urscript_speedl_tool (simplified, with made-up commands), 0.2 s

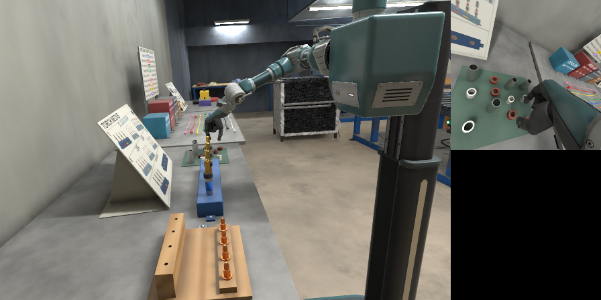R -67 301 1212, -1 100 0, -88 -1 47, 20, tips 15 22 125, 15 71 126, 7 44 74, -10 40 66, -22 39 59. Base. Camera 1180, -2 29 96, 100 5 0

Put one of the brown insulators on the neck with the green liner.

speedl(in_tool([-0.004, -0.005, 0.039, 0.01, 0.00, 0.04]), a=5)
rq_move(200)
set_thumb([0.000, 0.000, 0.000])
set_index([0.000, 0.000, 0.000])
set_middle([0.000, 0.000, 0.000])
set_ring([0.000, 0.000, 0.000])
set_little([0.000, 0.000, 0.000])
set_base([0.000, 0.000, 0.00])
